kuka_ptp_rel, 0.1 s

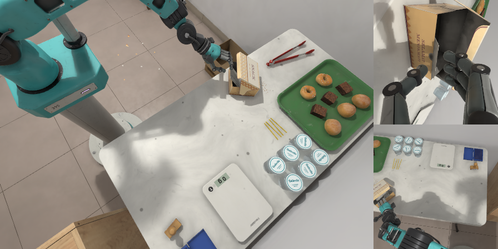R joints -74 67 82 31 -15 15, 361 635 837, 65 49 -57, 27 56 79, 22, tips 0 -19 122, 19 18 123, 0 18 123, -19 18 123. Camera 652 186 1439, -28 23 -93, 59 80 2

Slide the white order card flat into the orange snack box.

PTP_REL {A1 0.50, A2 -0.32, A3 2.45, A4 0.38, A5 -3.73, A6 -2.87}
GRIP(24.7)
